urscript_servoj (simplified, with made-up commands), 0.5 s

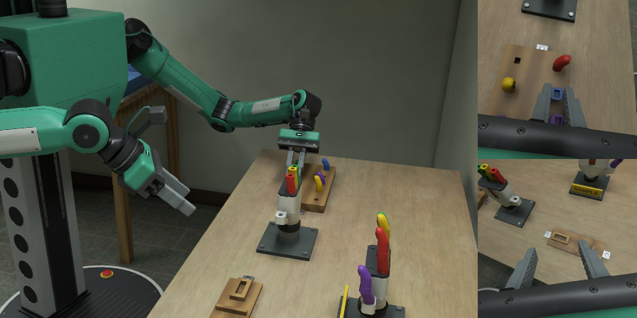R joints 87 65 -84 105 -86 49 -6, 662 -280 1007, 50 49 -71, 70 -71 0, 58. L joints 32 37 -20 93 -101 86 -51, 632 249 841, 16 -64 -75, -97 -25 0, 17. Torso joints 583. Base. Camera 1161 -931 1431, -47 79 -39, 86 51 1
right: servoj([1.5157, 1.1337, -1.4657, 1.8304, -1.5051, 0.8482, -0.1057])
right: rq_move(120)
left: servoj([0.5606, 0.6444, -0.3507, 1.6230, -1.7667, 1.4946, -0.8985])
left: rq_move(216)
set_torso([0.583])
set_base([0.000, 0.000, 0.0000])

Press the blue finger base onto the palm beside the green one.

right: servoj([1.5142, 1.1341, -1.4663, 1.8306, -1.5059, 0.8463, -0.1061])
left: servoj([0.6423, 0.6499, -0.3306, 1.6693, -1.7389, 1.5790, -0.8068])
left: rq_move(255)
set_torso([0.584])
set_base([0.000, 0.000, -0.0002])
